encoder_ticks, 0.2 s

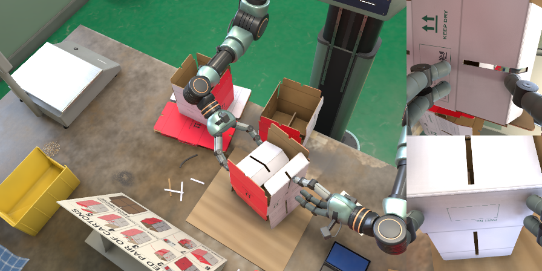R joints 4 6 91 67 -75 12, 508 -78 169, 29 85 -45, 95 -32 2, 104, tips 0 -61 146, 12 60 147, -12 60 146. L joints 33 11 54 79 -102 81, 547 120 218, -13 -94 -33, -6 -32 94, 55, tips 0 40 146, 12 -32 147, -12 -32 146. Torso joints 894. Base. Camera 943 203 1151, -37 -36 -85, -55 83 -12
2091,2120,3085,2814,1194,2187,104,0,-61,146,12,60,147,-12,60,146,2418,2173,2660,2943,884,2969,55,0,40,146,12,-32,147,-12,-32,146,894,0,0,2048

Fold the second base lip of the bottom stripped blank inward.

2091,2120,3085,2814,1194,2188,104,0,-62,146,12,60,147,-12,60,146,2443,2140,2625,2895,861,2946,46,0,32,145,12,-32,147,-12,-32,147,893,0,0,2048
